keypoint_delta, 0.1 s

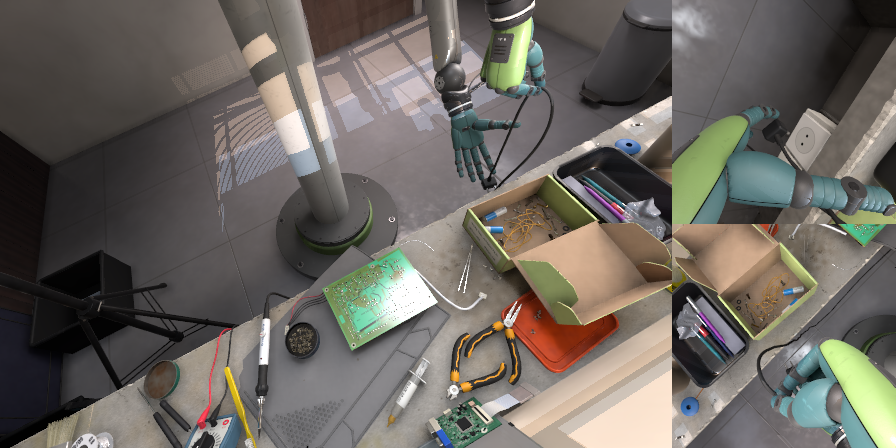R 290 388 487, 70 68 21, -48 67 -57, 0, tips 16 43 124, 17 52 126, 7 45 63, -10 43 56, -22 42 51. L 267 610 523, 15 6 -99, -25 -96 -10, 96, tips 86 15 98, 32 -129 110, 4 -155 101, -21 -130 111, -46 -109 96. Camera 1150, -15 84 52, 98 18 0

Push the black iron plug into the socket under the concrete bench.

R500500500t504530485i506469483m500500500r500499500l500500500 Lt500500500i500500500m500498498r500500500l500499500
